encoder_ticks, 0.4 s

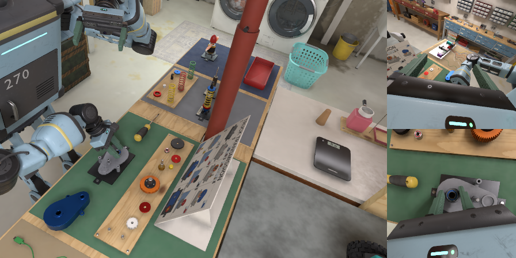R joints 82 19 -96 111 -144 78 78, 435 10 46, 49 18 -85, 34 -94 0, 35. L joints 83 30 -30 131 -105 73 25, 381 27 481, 41 -87 -28, -90 -43 0, 110. Torso joints 497. Base. Camera 841 -521 884, -17 68 -71, 91 39 16
2976,2267,957,3309,407,2931,2937,35,2992,2384,1712,3537,859,2881,2333,110,497,0,0,2048

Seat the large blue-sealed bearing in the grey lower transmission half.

2985,2268,966,3321,420,2944,2936,35,2989,2385,1711,3537,858,2880,2332,110,497,0,0,2048
